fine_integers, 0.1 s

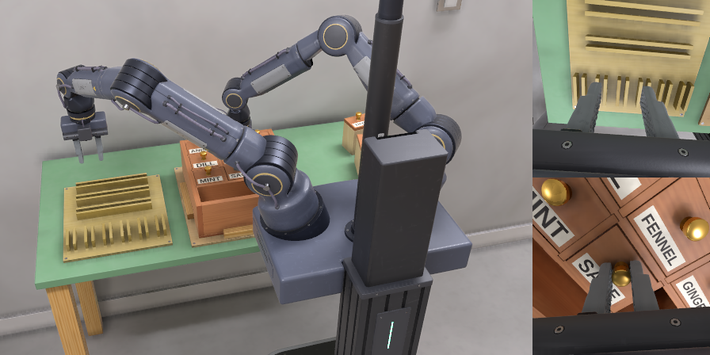R 374 212 134, 0 0 -100, 86 -51 0, 18. L 407 606 205, 0 0 -100, -1 -100 0, 40. Base. Camera -1039 509 1147, 78 -21 -59, -26 -97 0
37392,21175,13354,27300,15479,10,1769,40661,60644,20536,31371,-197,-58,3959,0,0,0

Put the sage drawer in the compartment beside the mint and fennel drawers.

37323,21192,12866,27314,15486,-41,0,40655,60651,20538,31376,-198,-44,3959,4,2,1
